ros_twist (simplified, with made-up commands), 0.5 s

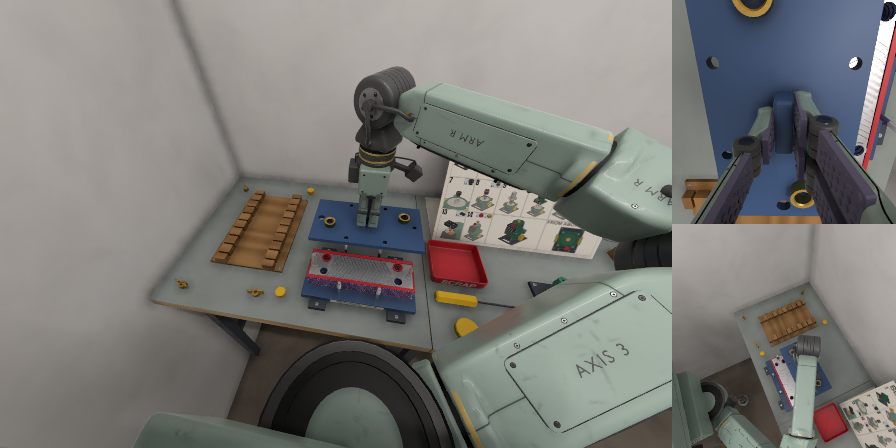R 597 0 155, 0 0 -100, -100 -1 0, 14. Base. Camera 235 13 519, 66 11 -74, 16 -99 0

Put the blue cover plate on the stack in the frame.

twist: {linear: {x: 0.000, y: 0.000, z: 0.000}, angular: {x: 0.00, y: 0.00, z: 0.00}}
gripper: {position: 0.000}
cmd_vel: {linear: {x: -0.174, y: 0.002}, angular: {z: 0.003}}
